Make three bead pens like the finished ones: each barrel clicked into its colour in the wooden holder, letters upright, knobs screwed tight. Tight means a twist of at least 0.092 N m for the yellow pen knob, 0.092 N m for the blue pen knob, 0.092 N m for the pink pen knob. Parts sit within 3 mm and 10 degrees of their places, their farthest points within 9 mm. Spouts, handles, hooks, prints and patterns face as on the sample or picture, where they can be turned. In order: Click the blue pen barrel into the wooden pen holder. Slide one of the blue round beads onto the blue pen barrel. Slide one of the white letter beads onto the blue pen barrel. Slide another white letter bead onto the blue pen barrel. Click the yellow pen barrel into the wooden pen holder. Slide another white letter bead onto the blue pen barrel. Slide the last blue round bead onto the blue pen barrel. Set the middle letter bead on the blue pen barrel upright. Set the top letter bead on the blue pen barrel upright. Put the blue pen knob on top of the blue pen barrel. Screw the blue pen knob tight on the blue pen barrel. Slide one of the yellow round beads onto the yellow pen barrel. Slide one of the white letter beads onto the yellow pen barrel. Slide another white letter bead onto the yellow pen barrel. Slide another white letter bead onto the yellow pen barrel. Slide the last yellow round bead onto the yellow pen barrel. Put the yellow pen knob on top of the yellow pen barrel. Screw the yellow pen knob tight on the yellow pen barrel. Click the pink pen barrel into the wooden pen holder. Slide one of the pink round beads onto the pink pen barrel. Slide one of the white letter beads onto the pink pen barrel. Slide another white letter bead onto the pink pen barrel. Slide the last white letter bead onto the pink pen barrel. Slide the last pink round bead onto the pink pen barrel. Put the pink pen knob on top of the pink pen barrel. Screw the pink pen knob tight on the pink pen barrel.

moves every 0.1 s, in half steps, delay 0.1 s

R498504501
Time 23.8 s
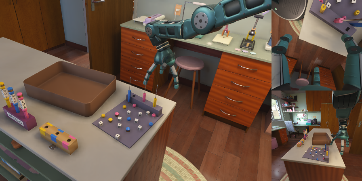C534 R539620458500600500421500561148t500416653i573542653m427542653e564538421

R498502507502504499500t500506500i495497500m505497500
R499500515506510500500t500512500i490494500m510494500
R501494527511516501500t500511500i490494500m510494500
R503494535515522501500t500509500i491495500m509495500
R502490539518528503500t500506500i491495500m509495500
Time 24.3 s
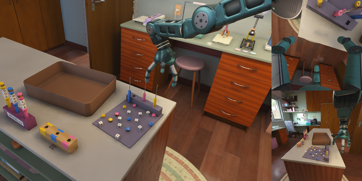C534 R539618463500600507428495569125t500429653i561535653m439535653e565538422

R505490540518530503500t500505500i491495500m509495500
R507488540516528503500t500505500i491495500m509495500
R509488539515528501500t500507500i491495500m509495500
R510488537515530501500t500508500i490494500m510494500
R510486537516530503500t500508500i490494500m510494500
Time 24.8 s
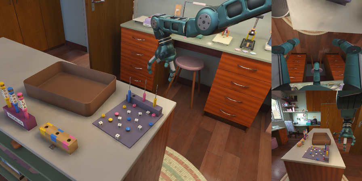C534 R542614473502598521449483584097t500439653i547527653m453527653e568540424

R511486534516528503500t500508500i490494500m510494500
R513484534515528501500t500508500i490494500m510494500
R514484531513530502500t500508500i489494500m511494500
R514484531511530503500t500509500i489494500m511494500
R516486529511530503500t500512500i489493500m511493500
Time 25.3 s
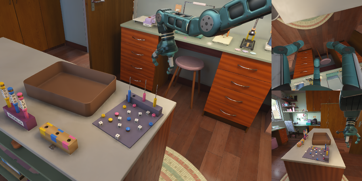C534 R546610482508594532474471592065t500452653i532518653m468518653e572541425

R516484529513530502500t500512500i489493500m511493500
R518484523511530503500t500513499i489494499m511494499
R518482523512530504500t500513499i494497499m506497499
R520482523510530505500t500513500i496498500m504498500
R520482521509530503500t500512500i498499500m502499500
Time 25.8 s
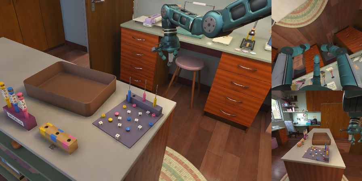C534 R551605488514591539498461592033t500470652i520511652m480511652e575542425

R520482521509530503500t500501499i495497498m505497498
R519482519509530503500t500503498i491495496m509495496
R520482517509530503500t500502500i499499500m501499500
R521482514508530506500t500506499i498499499m502499499
R521484512508528506500t500507498i495497498m505497498
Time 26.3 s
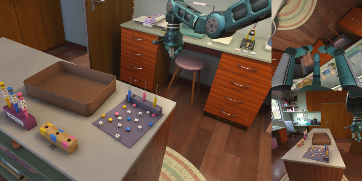C534 R557599494523588541527454585019t500480652i514508651m486508651e579544426

R521484512508528504500t500500501i504502502m496502502
R520482510506530504500
R520482510506530506500
R520484508506530506500
R518484504506530506500
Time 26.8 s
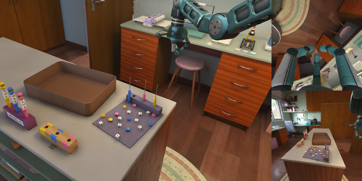C534 R564594497529587539550451571024t500480652i517510653m483510653e582545427

R518482504504530507500
R518484503504530505500
R515484501504530505500
R515484501504530507500
R515484499504530507500
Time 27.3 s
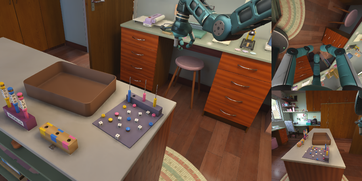C534 R570589497534588534571453553024t500480652i518510653m482510653e585546427

R512484498503530508500
R511484496503530508500
R511484496503530509500
R508486493503530509500
R506486494501530510500
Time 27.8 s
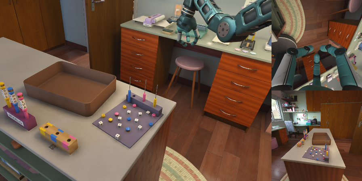C534 R575584497534590527585458532024t500480652i518510653m482510653e587547426

R506486492501530508500
R505484490501530508500
R503484489501528510500
R503484491499528511500
R506484492500530513500
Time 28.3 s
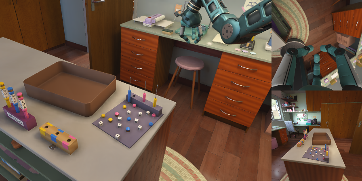C534 R578579494531593518594467505024t500480652i518510653m482510653e589549426

R508484491500530513500
R510484491498530513500
R510484491498530513500
R507482489498528513500
R504482488497528516500
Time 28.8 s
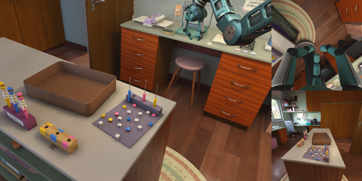C534 R581574491523597510596479479024t500480652i518510653m482510653e593550426

R502482487497528516500
R499482485497530516500
R497480484497528516500
R498480486497528516500
R498482486497526516500
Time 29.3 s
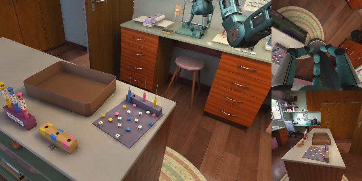C534 R582569488511599503590492457024t500480652i518510653m482510653e596551425

R498484488496522514500
R499488492497516511500
R496494495498510507500
R494498496499506503500
hold
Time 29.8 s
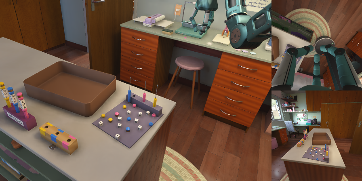C534 R582565485500600500583500444024t500480652i518510653m482510653e598552424

R496502499500500500500
hold
hold
B500500502
B500500508
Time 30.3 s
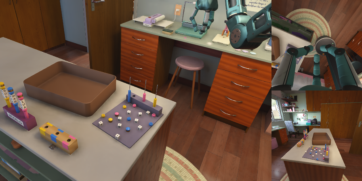C534 R582565485500600500582500443024t500480652i518510653m482510653e598552424

B500500516
B500500524
R491504499 B500500532
B500500540
B500500547
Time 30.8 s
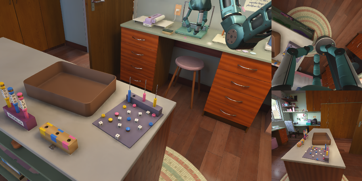C534 R569565480500600500587500451024t500480652i518510653m482510653e592552422

B500500553
B500500559
R497502503 B501500565
B501500570
B501500574
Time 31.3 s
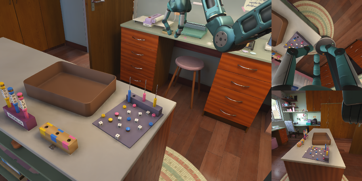C534 R545564465500600501595500469024t500480652i518510653m482510653e581551416

B500500578
B500500582
B501499585
R506504504 B500499587
B499499587
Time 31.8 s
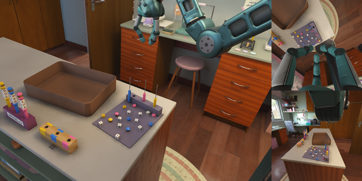C534 R515565440500600500600500498024t500480652i518510653m482510653e567551403

B499500586
B499500585
B500500584
B500500582
B500500579
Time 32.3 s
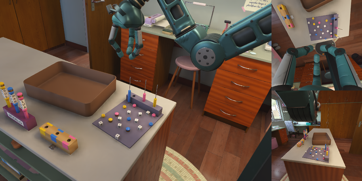C534 R494564397500600501595500532024t500480652i518510653m482510653e554551379

B500500575
R501502502 B500500570
B501500565
B501500560
B501500553
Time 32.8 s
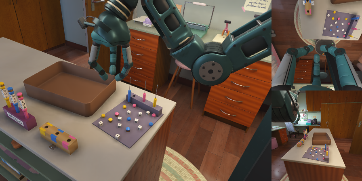C534 R488565366500600500585500553024t500480652i518510653m482510653e551551363

B501500547
R494504506 B501500540
B500500534
B499500526
R498504501 B499500518
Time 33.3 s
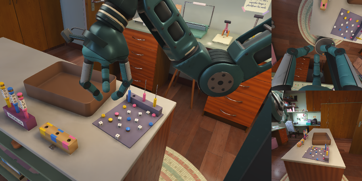C534 R487565346500600500576500565024t500480652i518510653m482510653e550551351

R503502503 B500500509
B503500503
B512500500
B525500499
B538500500
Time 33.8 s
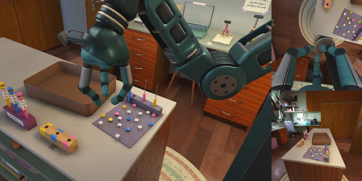C534 R486564341499600500574501567024t500480652i518510653m482510653e546551346

B548500501
B557500501
B565500501
B566500499
B564500499
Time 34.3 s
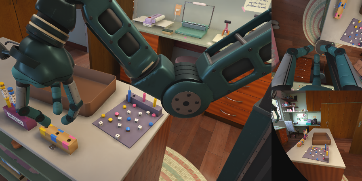C534 R458566322501600500574500567024t500480652i518510653m482510653e523551327

B560500500
B553500500
B544500500
B532500500
B520500500
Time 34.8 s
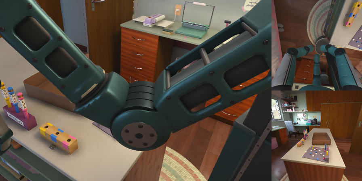C534 R441565304500600501574500567024t500480652i518510653m482510653e505551312

hold
hold
R513496500 B500500500
B502500499
B504500499
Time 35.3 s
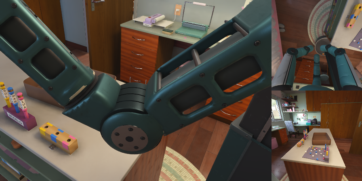C534 R440564303499600500574500567024t500480652i518510653m482510653e501551309

B505500499
B506500500
B506500500
B507500500
B507500500
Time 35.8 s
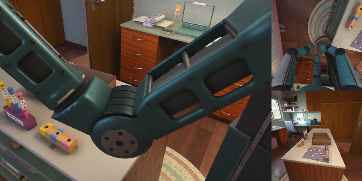C534 R436565301500600500574500567024t500480652i518510653m482510653e499551308

B508500500
B509500500
B510500500
B510500500
B510500500
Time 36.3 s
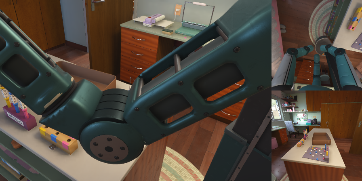C534 R432565298500600500574500567024t500480652i518510653m482510653e495551304

B511500500
B511500500
B511500500
B511500500
B511500500
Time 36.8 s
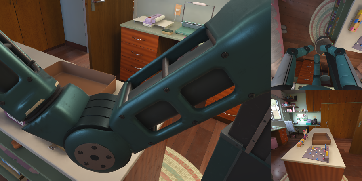C534 R428565295500600500574500567024t500480652i518510653m482510653e491551301

B511500500
B511500500
B511500500
B510500500
B509500500
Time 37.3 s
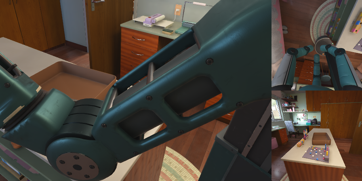C534 R424565291500600500574500567024t500480652i518510653m482510653e487551298

B509500500
B509500500
B508500500
B507500500
B507500500
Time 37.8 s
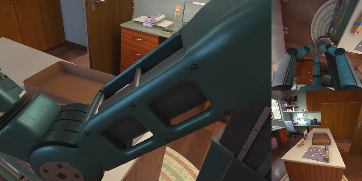C534 R420565289500600500574500567024t500480652i518510653m482510653e483551295

B506500500
B505500500
B504500500
hold
B502500500
